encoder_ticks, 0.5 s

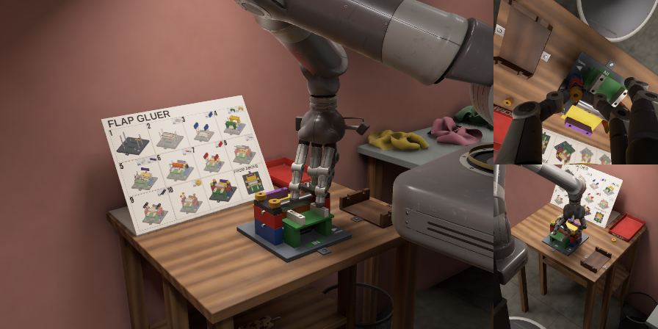R joints -42 63 -72 118 51 74 161, 521 -103 122, 0 0 -100, -36 93 0, 19, tips 0 -22 175, 30 95 176, 0 21 178, -30 95 176. Torso joints 797. Base. Camera -238 735 547, 74 -60 -32, -64 -77 -4
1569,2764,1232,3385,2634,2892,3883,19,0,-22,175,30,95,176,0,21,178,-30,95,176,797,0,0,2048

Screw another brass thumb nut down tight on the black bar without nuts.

1608,2674,1308,3384,2581,2786,3505,27,0,-25,176,30,95,176,0,25,178,-30,95,176,797,0,0,2048
